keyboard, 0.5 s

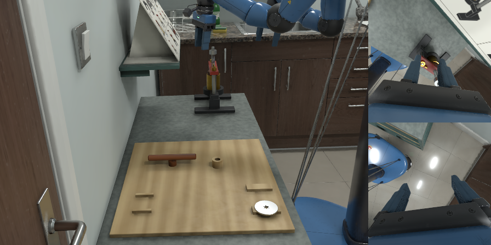R 374 377 1768, -15 99 2, -57 -11 81, 94. L 56 318 1464, -11 99 5, -49 -10 87, 39. Base. Camera 1408, -2 40 91, 100 4 0

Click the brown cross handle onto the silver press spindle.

L> a19 f38 s103 i3 q20 j4 z8
